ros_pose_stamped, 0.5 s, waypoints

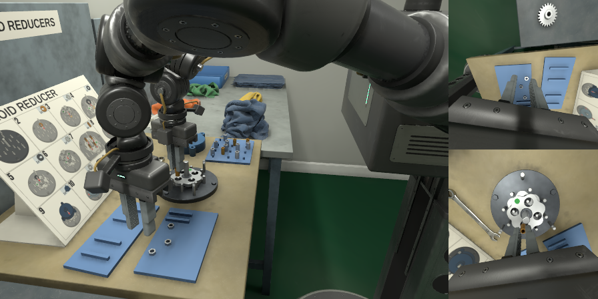R 559 43 923, 0 0 -100, -94 34 0, 11. L 520 331 967, 0 0 -100, 96 -29 0, 26. Base. Camera 300 713 1306, 17 -89 -43, -98 -19 0
right_pose: {position: {x: 0.5587, y: 0.0425, z: 0.9232}, orientation: {x: 0.576, y: -0.817, z: 0.000, w: 0.001}}
right_gripper: {position: 0.0106}
left_pose: {position: {x: 0.5202, y: 0.3309, z: 0.9670}, orientation: {x: -0.802, y: -0.598, z: -0.002, w: 0.001}}
left_gripper: {position: 0.0262}
base: {forward: 0.0000, left: 0.0000, turn_left: 0.000}

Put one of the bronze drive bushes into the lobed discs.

right_pose: {position: {x: 0.5578, y: 0.0412, z: 0.9231}, orientation: {x: 0.576, y: -0.817, z: 0.000, w: 0.000}}
right_gripper: {position: 0.0051}
left_pose: {position: {x: 0.5201, y: 0.3301, z: 0.9674}, orientation: {x: -0.802, y: -0.598, z: -0.002, w: 0.001}}
